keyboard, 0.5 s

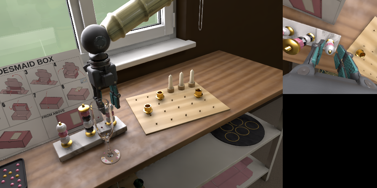R -150 410 637, 0 100 0, 83 0 55, 40. Camera 1286, -4 51 86, 100 8 0

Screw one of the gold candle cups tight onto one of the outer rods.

> d13 r49 w8
